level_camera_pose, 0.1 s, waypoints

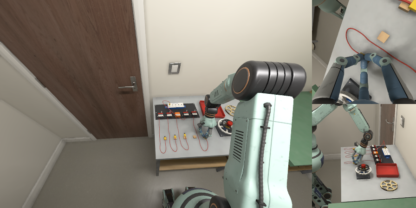R 334 662 319, 2 91 -42, -5 42 91, 2, tips 0 -10 146, 8 5 147, -7 4 146. Base. Camera 688, 0 74 68, 100 0 0
R583665330502591458495542591002t500500500i500500500m500500500 B500500500

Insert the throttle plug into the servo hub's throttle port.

R583665328502591458495542591003m498501501
